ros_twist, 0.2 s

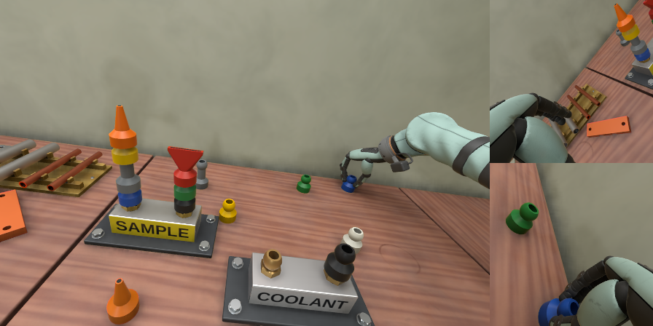R 711 -484 29, 9 -6 -99, 93 36 7, 17, tips 13 22 105, 18 50 105, 4 52 106. L 597 281 204, 0 0 -100, -91 42 0, 81, tips 13 10 103, 18 -89 104, 3 -90 105. Base. Camera 316 -30 304, 83 -32 -46, -29 -95 13

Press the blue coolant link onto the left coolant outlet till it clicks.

right_twist: {linear: {x: 0.000, y: 0.000, z: 0.000}, angular: {x: 0.00, y: 0.00, z: 0.00}}
right_gripper: {position: 0.000}
right_thumb: {thumb_x: 0.007, thumb_y: 0.054, thumb_z: -0.015}
right_index: {index_x: -0.005, index_y: -0.029, index_z: -0.011}
right_middle: {middle_x: 0.000, middle_y: -0.017, middle_z: -0.006}
left_twist: {linear: {x: 0.000, y: 0.000, z: 0.000}, angular: {x: 0.00, y: 0.00, z: 0.00}}
left_gripper: {position: 0.081}
left_thumb: {thumb_x: 0.000, thumb_y: 0.000, thumb_z: 0.000}
left_index: {index_x: 0.000, index_y: 0.000, index_z: 0.000}
left_middle: {middle_x: 0.000, middle_y: 0.000, middle_z: 0.000}
cmd_vel: {linear: {x: 0.000, y: 0.000}, angular: {z: 0.00}}
